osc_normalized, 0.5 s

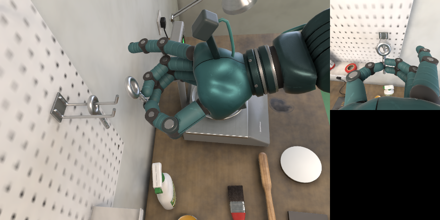R 699 65 678, 96 9 -28, 9 -100 0, 2, tips 0 -13 128, 35 78 145, 12 7 131, -12 7 130, -35 78 145. Camera 609 268 985, 17 -52 -84, -99 -9 -14

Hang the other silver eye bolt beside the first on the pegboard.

[0.097, 0.014, -0.076, 0.000, 0.000, 0.000, 1.00, 0.000, 0.000, 0.000, 0.000, 0.000, 0.000, 0.000, 0.000, 0.000, 0.000, 0.000, 0.000, 0.000, 0.000, 0.000]
